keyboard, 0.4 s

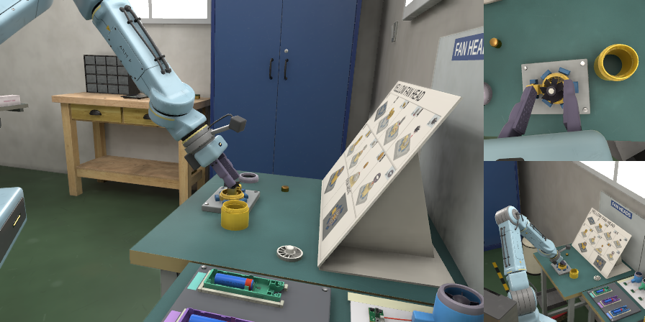R -17 238 708, 62 78 -9, -15 0 -99, 41. Base. Camera 298, 1 27 96, 100 -3 0

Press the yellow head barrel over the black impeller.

> r26 s5
